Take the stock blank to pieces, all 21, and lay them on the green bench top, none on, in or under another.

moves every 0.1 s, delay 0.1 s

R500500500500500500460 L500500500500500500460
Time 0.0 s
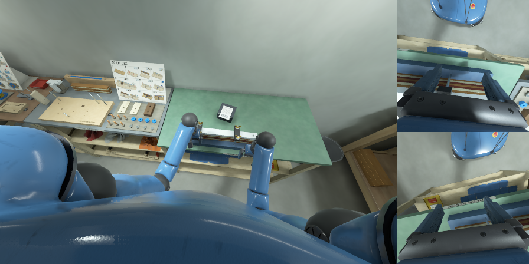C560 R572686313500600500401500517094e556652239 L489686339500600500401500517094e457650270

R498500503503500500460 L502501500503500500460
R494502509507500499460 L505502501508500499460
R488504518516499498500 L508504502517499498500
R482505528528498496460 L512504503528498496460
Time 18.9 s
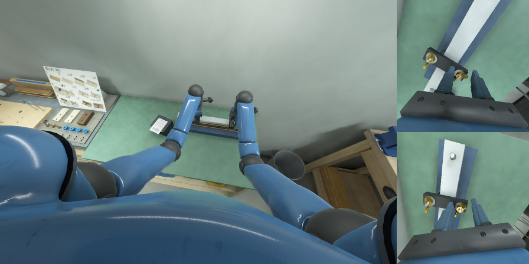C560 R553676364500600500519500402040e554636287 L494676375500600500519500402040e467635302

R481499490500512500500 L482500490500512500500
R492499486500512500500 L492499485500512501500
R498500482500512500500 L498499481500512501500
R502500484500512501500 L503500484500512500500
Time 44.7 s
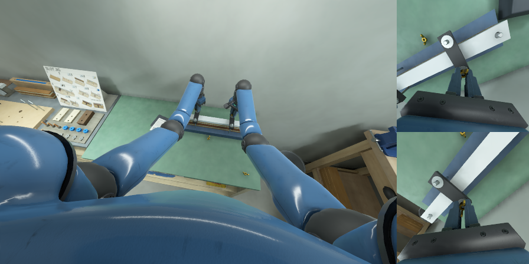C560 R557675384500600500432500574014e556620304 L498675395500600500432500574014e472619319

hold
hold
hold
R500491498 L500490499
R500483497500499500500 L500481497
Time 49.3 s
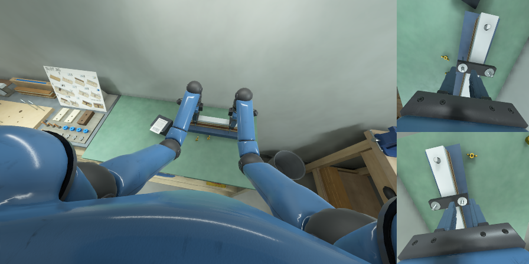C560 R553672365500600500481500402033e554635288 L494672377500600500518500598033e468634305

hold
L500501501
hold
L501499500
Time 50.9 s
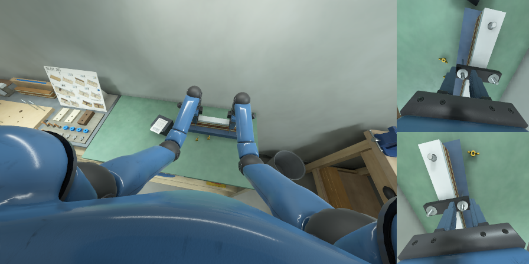C560 R553679366500600501481501402033e554636287 L494679377500600500519500598033e467635303

hold
L500502500499500500500
hold
hold
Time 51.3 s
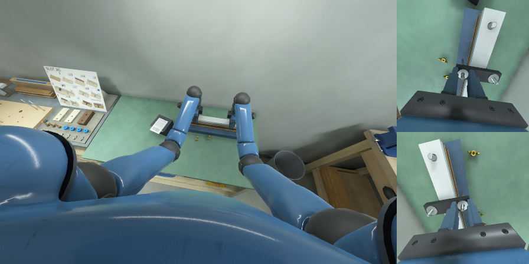C560 R553679366500600501481501402024e554636287 L494679377500600500519500598024e467635303

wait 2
R500493499 L500493499
R500484499 L500483499500500500500
R500472498503503500500 L500470500503499499500
R500466494508508499500 L498464496507497498500
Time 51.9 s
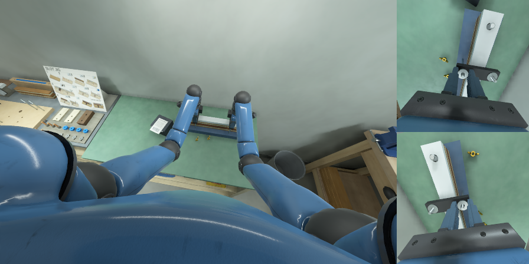C560 R553676365500600500481500402024e554635287 L494676376500600500519500598024e467635303

R502472481510516499500 L492472484510488497500
R504485469510524501500 L485489472509477497500
R505511465502534503500 L483515469501465497500
R504536468493542505500 L484538471491455497500
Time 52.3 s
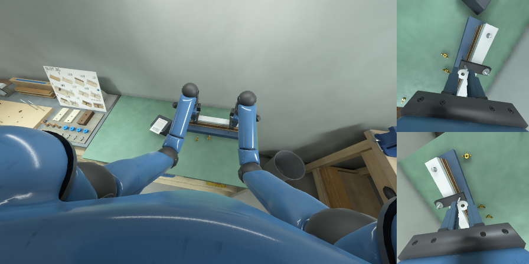C560 R554665358502599514459514410024e554641278 L491665371503599513500487599024e464640295

R503552478490548506500 L488552480489450498500
R503559487491551505500 L493557489491448499500
R502561491495550503500 L496559493495448499500
R501558493499546500500 L497558495499450500500
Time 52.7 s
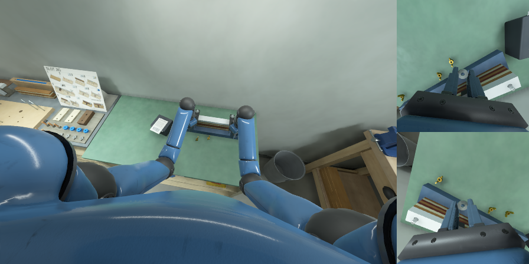C560 R556685348500600501409501458024e555645270 L486685361500600501432499574024e460645287

R500550495500536500500 L498550495500460500500
R500541497501526500500 L499541496501472499500
R500530499501514500500 L499529499501485499500
R500519500501504500514 L500519501500495500514
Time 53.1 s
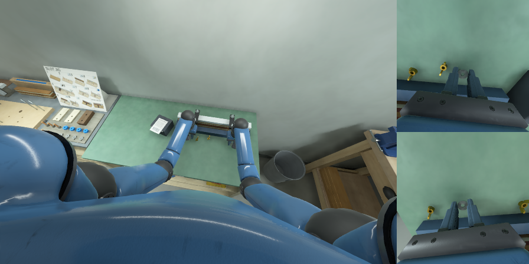C560 R556708346500600499401500513024e555647267 L485708360500600500402500521024e459646284

R500509501500501500508 L501509501500499500508
R500502500500500500500
R500501500 L500501500
L500501500500501500500
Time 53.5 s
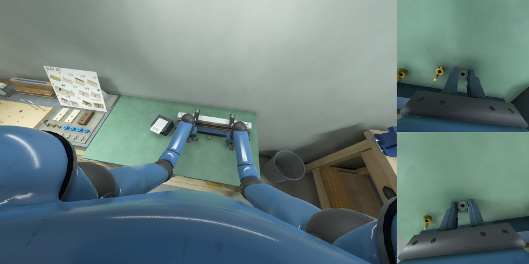C560 R556713346500600500402500518034e555647267 L485713360500600500401500517024e459646285

hold
hold
hold
R500494500 L501493500
R500485500 L501484501
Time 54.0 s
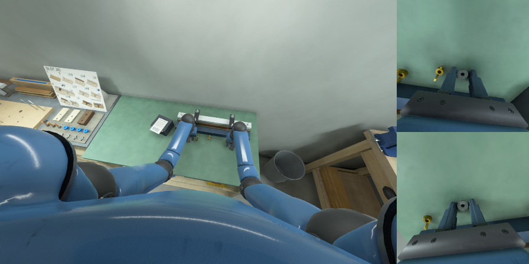C560 R556713346500600500402500517032e555647266 L485713360500600500401500517032e459646284

R500473501500497500500 L500472501500501500500
R500464501500493500500 L499463500500504500500
R500455503500483500500 L500457501500513500500
R500450505500473500500 L501453503500523500500
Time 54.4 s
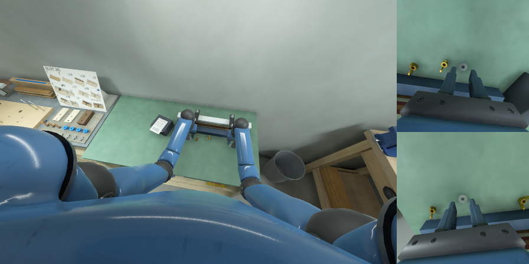C560 R556702346500600500401500512032e555647266 L485702360500600500402500520032e459646284

R500448512500464500500 L504449510500534500500
R501448520500458500500 L507448517500542500500
R501452530502455498500 L510451527503547501500
R501459539504454498500 L513458536505549501500
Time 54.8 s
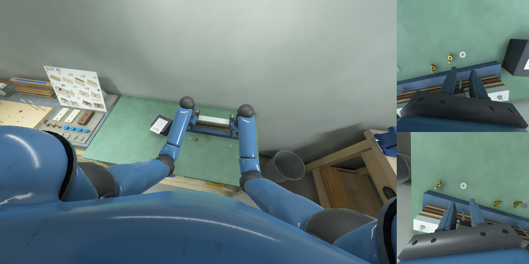C560 R556680351500600501408500461032e555643274 L486680364501600501423500563032e462643291

R500472547501455499500 L517471545501548501500
R501485552496458500500 L518484550496546502500
R501499549496465500500 L517499547496539502500
R501509542499473500500 L515510540499530500500
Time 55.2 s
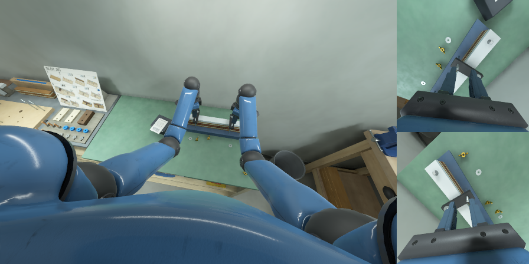C560 R556667371500600501453501412032e556631294 L493666383500600501485499599032e468630310

R501513527501482500500 L510514525501519500500
R500511512501490500500 L504512511501510500500
R499506502 L501507502501505499500
hold
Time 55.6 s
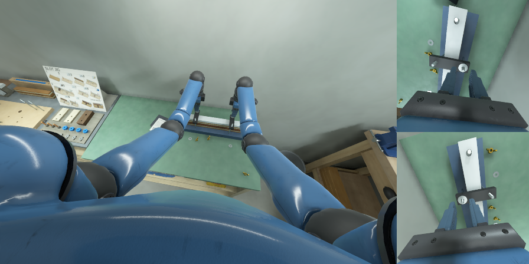C560 R556671383500600499480499402032e556620303 L497671394500600499516501599032e472619318

R500500499
hold
hold
hold
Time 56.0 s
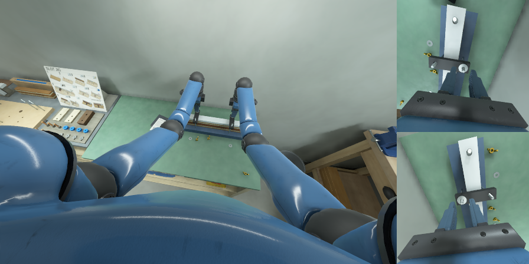C560 R557672384500600500481500402032e556620304 L498672395501600500519500598032e472619320

R500500500
R500500500 L500499499
R500500500
hold
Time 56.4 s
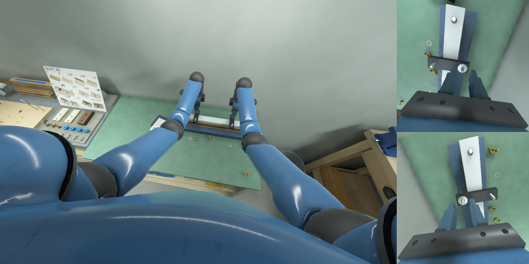C560 R557672384500600500481500402032e556620304 L498672395501600500519500598032e472619319

hold
R500507501 L501507500
R500514500 L500514500500499501500
R500516500500499499500 L500516499
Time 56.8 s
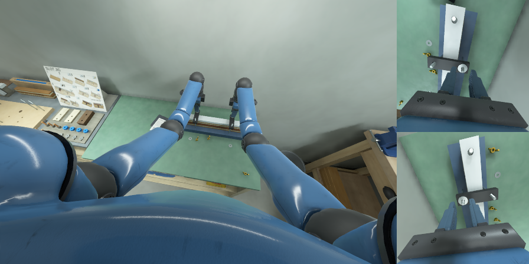C560 R557673384500600500481500402032e556620304 L498673395501600500519500598032e472619319

R500514500 L500514500
R500508499 L500509500
R500503499
hold
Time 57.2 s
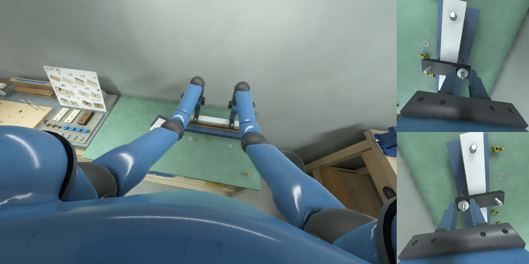C560 R557679384500600500482500402032e556620304 L498679395500600500518500598032e472619319

R500502499500500500469 L500501500500500500468
hold
hold
hold
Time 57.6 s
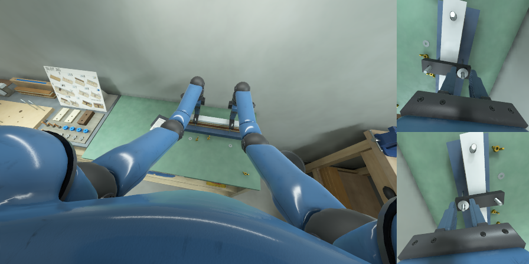C560 R557679385500600500482500402031e556620304 L498679395500600500518500598032e472619320

hold
hold
hold
hold
R500493501 L500493500
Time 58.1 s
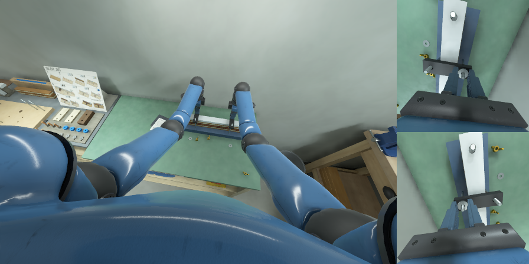C560 R557679384500600500482500402024e556620305 L498679395500600500518500598024e472619320

R500483500 L500483500
R501471498 L500471499
R502467493 L501466494
R506482476 L505481477
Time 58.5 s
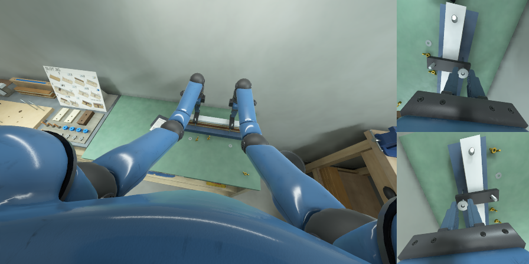C560 R557672384500600500482500402024e556620303 L498672394500600500518500598024e472619319

R511504458 L510503460
R515520449 L513521451
R516529447 L513530449
R515538450 L512539452
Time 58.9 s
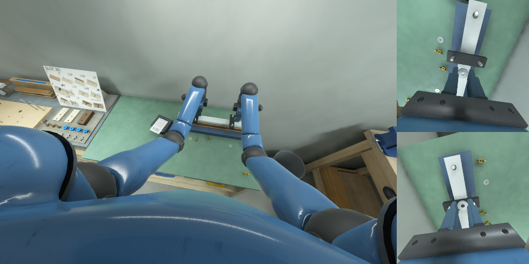C560 R561671369500600501482501402024e558633291 L502671380500600501518500598024e472630308

R513545455499499500500 L510545458500499500500
R510551464 L507551467
R507554472 L505555475
R505554482 L504554484
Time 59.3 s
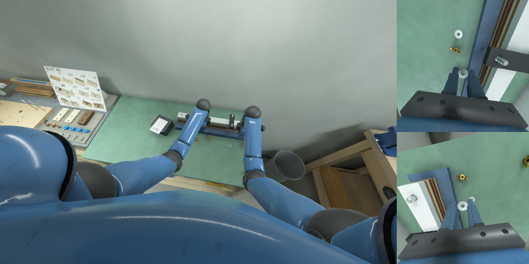C560 R567690350500600500483500401024e559645271 L506690362499600501517500599024e469641292

R503549491 L502547491
R501536496 L501534496
R500521499501500500515 L500521499500500500514
R500509500501500500508 L500509500500500500508
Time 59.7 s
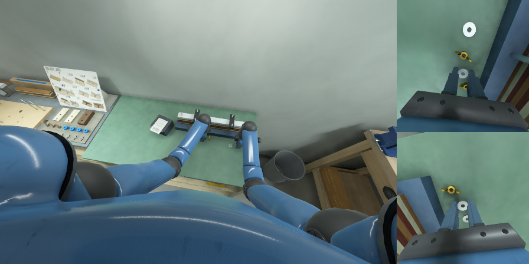C560 R568711344500600499483499401024e559647265 L507711357499600500517500599024e468643287

hold
hold
hold
hold
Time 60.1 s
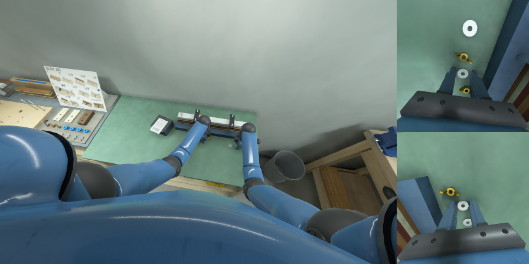C560 R569713344500600501483501401031e559647265 L507713357500600500517500599037e469643288

hold
hold
R500493499500501500500 L500491500
R500483499500504500514 L500480500500498500500
R500468501500513500500 L500465501500490500500
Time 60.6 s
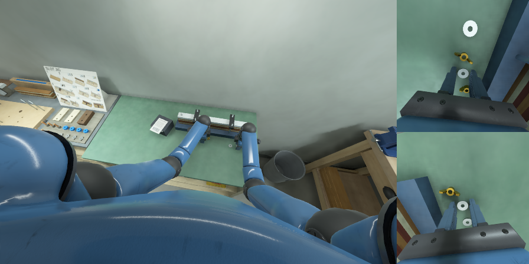C560 R568713344500600500483500401032e559647265 L507713357500600500517500599032e469643288

R499456503500523500500 L499454502500480500513
R496447507500534500500 L497444506500468500500
R494443511500542500500 L496439511500459500500
R492444519501546501500 L494438518502454499500
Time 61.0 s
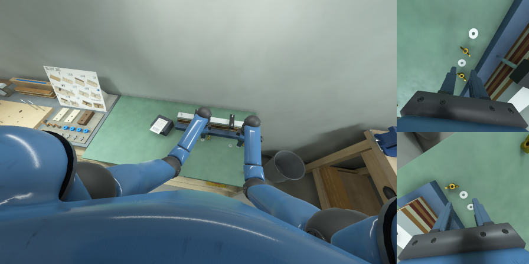C560 R568694346500600501451501413045e559647267 L507692358500600501487499599032e468643289

R489448527503548501500 L490441526503451498500
R484458537502548501500 L486452538503451497500
R480470545500546501500 L483466546502453498500
R480488546498539501500 L482492545498460499500
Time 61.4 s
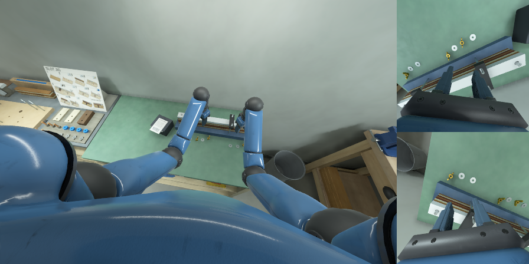C560 R563672357501600504406502467045e558640280 L502668370501600505425498566045e470637299

R482504541497530501500 L485515538494469500500
R489512527498520501500 L491523523495479501500
R495512513500511501500 L497519509499488500500
R499508502 L500510500501495500500
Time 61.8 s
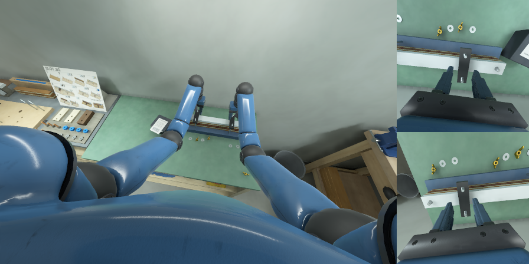C560 R556670373501600500401501511045e555629295 L497669384500600500403500525045e470627311

R500501498501501500500
hold
R500500500
R500503501 L500503501
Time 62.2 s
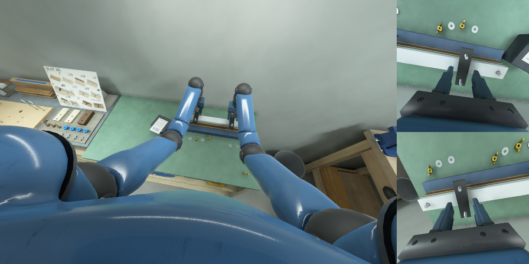C560 R555673375500600500402500518045e555628297 L496673386500600500402500518045e470628312

R500509501 L500510501
R500516500 L500516500
R500519499 L500519499
R500518499 L500518499
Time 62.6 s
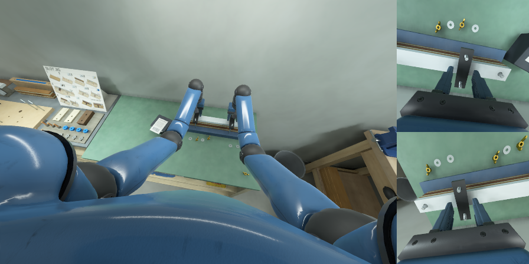C560 R555677375500600500402500518045e555629295 L496677386500600500402500518045e470628311

R500511499 L500511499
hold
hold
R500499500500500501460 L499499500500500499460
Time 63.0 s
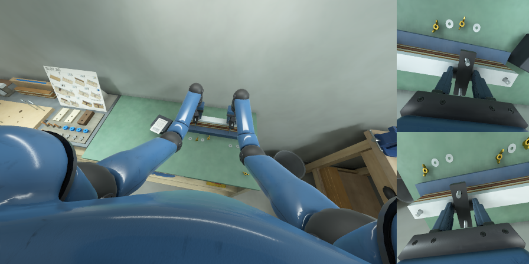C560 R555682375500600500402500518045e555629295 L496682386500600500402500518045e469628311

R500499500500500501460 L500499500500500499460
R500499500500500500460 L500500500500500500460
R500500500500500500461
L500499500500500500468
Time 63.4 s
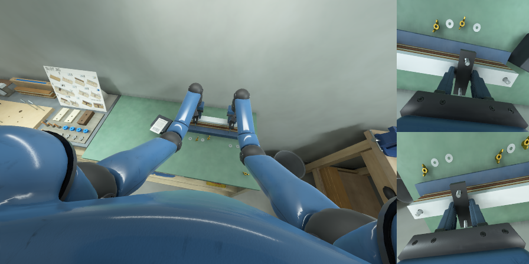C560 R555682375500600500402500518030e555629295 L496682386500600500402500518032e469628311

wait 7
L500499499
hold
L500499499
hold
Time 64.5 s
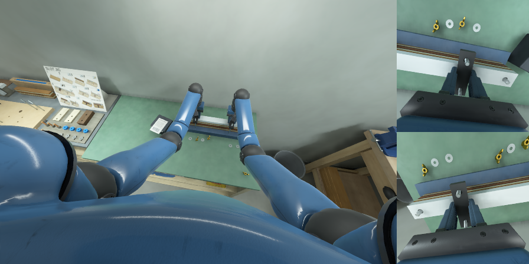C560 R555682375500600500402500518029e555629295 L496682386500600500402500518029e469629311

hold
R500491500 L500490500
R500480500 L500479500
R500468499500499500500 L499468499500502500500
R498462497501496499500 L496463496500504500500
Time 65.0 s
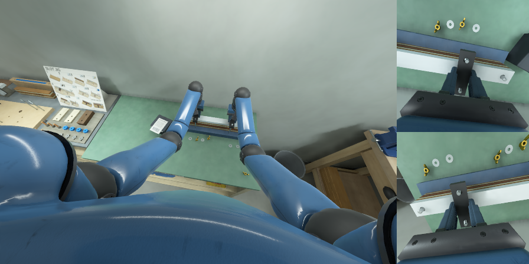C560 R555680375499600500402499518029e555629295 L496679386500600500402500518029e469628311

R489469485502487499500 L485473488500512500500
R479484472503476499500 L471490479500522500500
R472507462501464499500 L460511471500534501500
R470526459497455499500 L456526468500543501500
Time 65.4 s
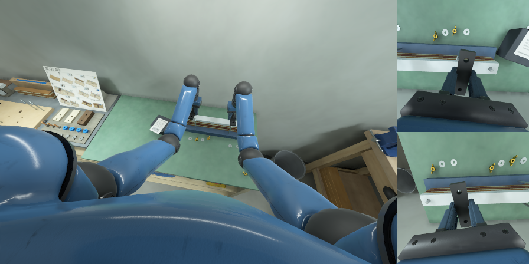C560 R552666371500600503400500504029e552633291 L491667382500600500405500532029e466632307

R474542464497450499500 L459538469499549500500
R480552472498448500500 L465546473500552500500
R486558480499449500500 L472553479500551501500
R491558487500452501500 L479556485500547501500
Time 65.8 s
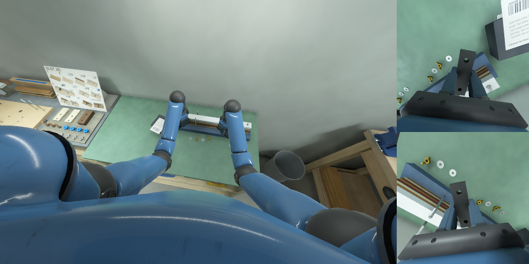C560 R541680355500600501421501438029e550642277 L474680369501600500446501584029e457643292

R495553492500462501500 L487553491500538501500
R497544496500473500500 L493546495501528500500
R499532499501485500500 L497533498501516500500
R500520500501495500515 L499522499501506500515
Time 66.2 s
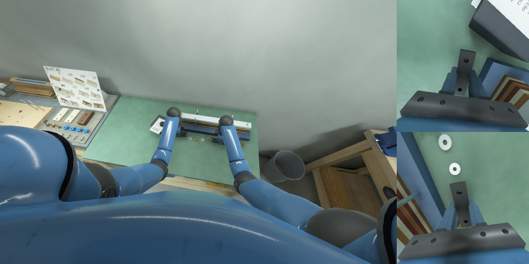C560 R536707349500600499479499402029e549645271 L465706363500600500512500599029e453647284

R500509499500499500509 L501510499500501500509
R500502499500500500500 L501502499500500500500
hold
hold
